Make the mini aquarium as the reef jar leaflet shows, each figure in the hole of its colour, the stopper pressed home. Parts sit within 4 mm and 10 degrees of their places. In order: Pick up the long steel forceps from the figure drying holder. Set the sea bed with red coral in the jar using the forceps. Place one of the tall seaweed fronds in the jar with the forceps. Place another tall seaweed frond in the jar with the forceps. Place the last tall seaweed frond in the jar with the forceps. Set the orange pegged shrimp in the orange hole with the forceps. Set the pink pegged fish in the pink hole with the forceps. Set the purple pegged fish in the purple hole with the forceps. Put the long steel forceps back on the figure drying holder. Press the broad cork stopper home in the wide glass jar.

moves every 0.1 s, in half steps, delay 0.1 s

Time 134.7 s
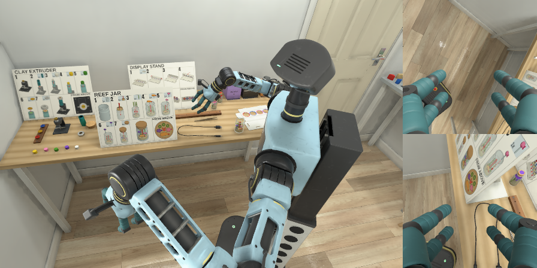C542 R497668499435576499499500600049t518467631i519533631m481533631r481467631e599655521 L448635334466592519442464573066t519541631i519459631m481459631r481541631e521623286

B510525469
B512530462
B514535455
B516540449
B519545443
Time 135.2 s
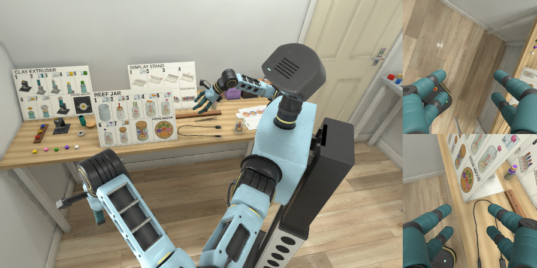C542 R499668498436576506509500600049t518467631i519533631m481533631r481467631e604655508 L434636339468592522449464578066t519541631i519459631m481459631r481541631e499623284

B521549437
B523553432
B525556427
B527559423
B528562419
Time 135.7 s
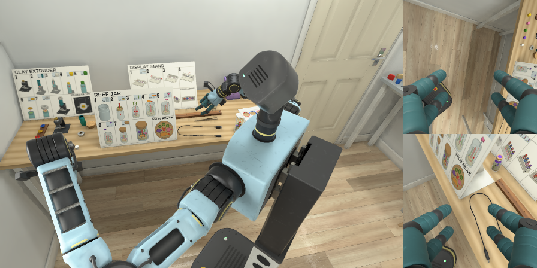C542 R504668496439576521533500594049t518467631i519533631m481533631r481467631e608655482 L403636357475592529470464588066t519541631i519459631m481459631r481541631e456623287

B529564416
B530566414
B531568412
B532569411
B532569410
